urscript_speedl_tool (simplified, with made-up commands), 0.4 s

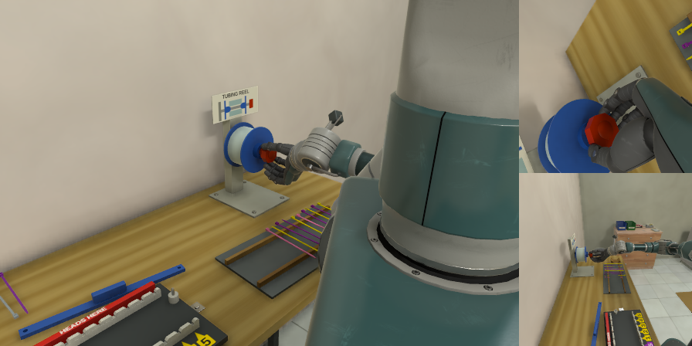R 27 361 942, -73 0 68, 39 82 42, 36, tips 15 22 124, 21 73 126, 3 73 125, -13 65 122, -28 67 109. Base. Camera 511, 0 40 92, 100 0 0

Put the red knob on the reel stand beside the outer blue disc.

speedl(in_tool([0.001, 0.002, 0.004, 0.01, 0.01, 0.46]), a=5)
rq_move(197)
set_thumb([0.000, 0.000, 0.000])
set_index([0.000, 0.000, 0.000])
set_middle([0.000, 0.000, 0.000])
set_ring([0.000, 0.000, 0.000])
set_little([0.000, 0.000, 0.000])
set_base([0.000, 0.000, 0.000])
